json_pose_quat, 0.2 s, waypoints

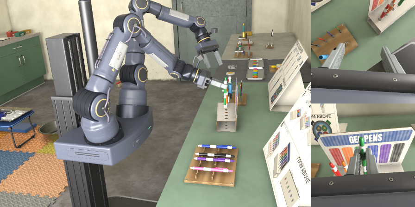R 494 208 171, 91 15 -38, 16 -99 0, 10. L 411 416 215, 43 -31 -85, -57 -82 0, 70. Base. Camera 734 -1238 640, -35 87 -34, 94 34 -8
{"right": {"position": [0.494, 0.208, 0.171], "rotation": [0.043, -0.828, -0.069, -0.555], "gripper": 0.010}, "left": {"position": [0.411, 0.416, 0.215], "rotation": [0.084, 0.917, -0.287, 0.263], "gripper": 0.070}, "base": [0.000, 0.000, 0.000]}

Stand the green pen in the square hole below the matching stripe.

{"right": {"position": [0.494, 0.219, 0.169], "rotation": [0.045, -0.818, -0.068, -0.570], "gripper": 0.007}, "left": {"position": [0.411, 0.415, 0.215]}}
